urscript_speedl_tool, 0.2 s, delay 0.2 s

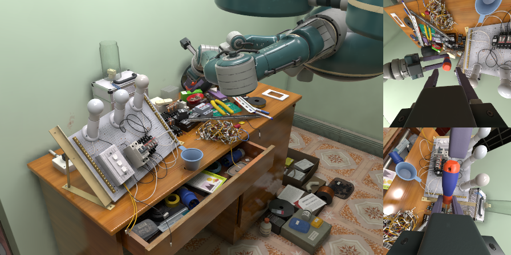R -5 530 1187, -70 69 -15, -69 -63 35, 21. L 9 461 1095, -16 61 78, -71 48 -52, 44. Camera 909, 0 51 86, 100 0 0

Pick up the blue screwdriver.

speedl(in_tool([0.000, 0.000, 0.000, 0.00, 0.00, 0.00]), a=5) # right
rq_move(255) # right
speedl(in_tool([0.000, 0.000, 0.000, 0.00, 0.00, 0.00]), a=5) # left
rq_move(115) # left
